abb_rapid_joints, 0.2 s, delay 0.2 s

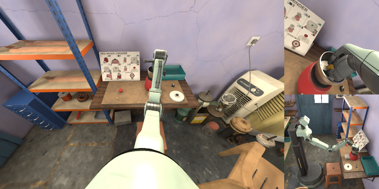R joints 10 55 80 2 -91 -1, 846 -111 200, 13 -1 -99, 98 -14 13, 17, tips 20 38 148, 31 74 150, 8 74 150, -13 49 72. Torso joints 464. Base. Head 0 46. Camera 111 0 665, 69 0 -72, 0 -100 0
MoveAbsJ [10.3,55.0,80.3,2.0,-90.9,-1.1], vmax, fine, tool0;
g_MoveTo 16.9;
Set_thumb [19.7,38.1,148.2];
Set_index [30.7,74.2,149.5];
Set_middle [7.9,74.1,150.2];
Set_ring [-13.4,48.8,71.8];
Set_torso [463.6];
Set_base [0.0,0.0,0.0];
Set_head [-0.1,46.0];

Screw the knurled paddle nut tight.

MoveAbsJ [1.5,57.6,74.1,-28.7,-95.4,31.3], vmax, fine, tool0;
g_MoveTo 2.1;
Set_thumb [20.5,46.8,145.9];
Set_index [29.8,69.7,148.2];
Set_middle [7.5,67.7,148.0];
Set_ring [-13.4,49.8,68.8];
Set_base [-0.1,0.0,0.0];
Set_head [-0.2,46.0];
